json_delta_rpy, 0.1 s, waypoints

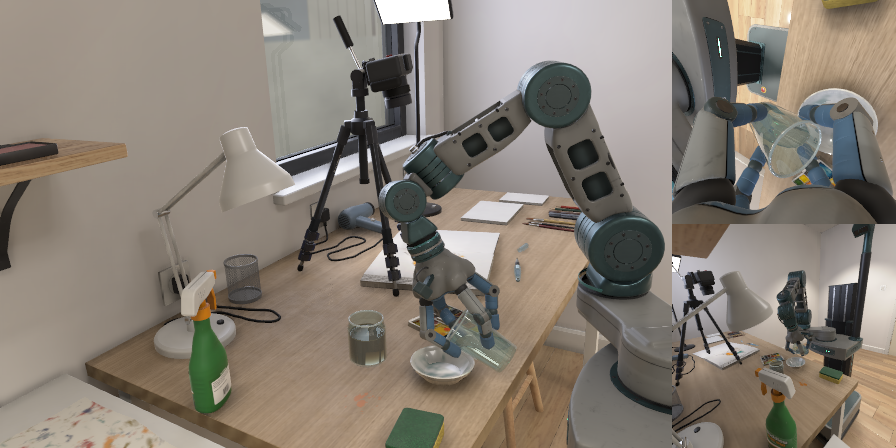R 353 16 87, -44 -9 -90, 76 -56 -32, 64, tips 0 -42 157, 40 0 156, 0 40 156, -43 0 157. Camera 36 843 578, 55 -78 -30, -83 -56 -7

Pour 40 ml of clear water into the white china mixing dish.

{"arm": {"position": {"x": 0.0, "y": -0.1, "z": -6.0}, "rotation": {"roll": -0.8, "pitch": 5.0, "yaw": 0.0}, "grip": 0.31, "thumb": {"thumb_x": 0.0, "thumb_y": 21.6, "thumb_z": -6.9}, "index": {"index_x": -24.0, "index_y": -4.0, "index_z": -9.0}, "middle": {"middle_x": -4.0, "middle_y": -26.0, "middle_z": -10.0}, "ring": {"ring_x": 35.0, "ring_y": -4.0, "ring_z": -15.0}}}
